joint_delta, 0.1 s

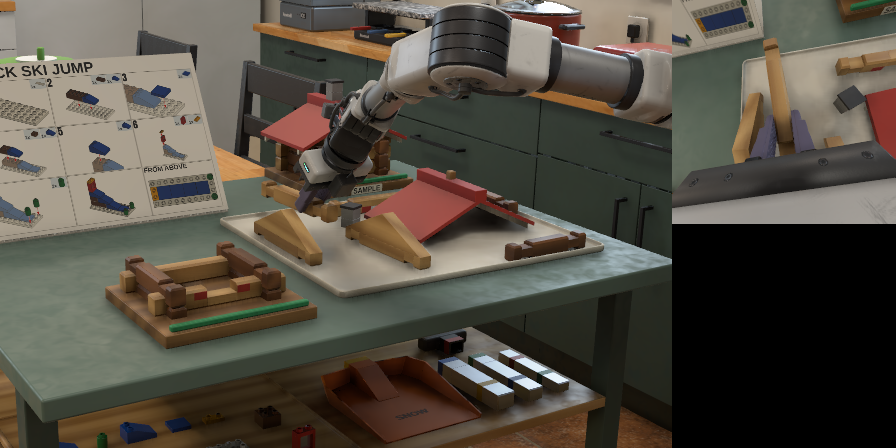R joints -60 105 113 101 110 30 -46, 876 90 68, 65 -15 -75, -22 -98 0, 21. Torso joints 637. Base. Camera -302 1371 545, 63 -72 -28, -75 -66 2

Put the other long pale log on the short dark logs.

R476536467519498551432479
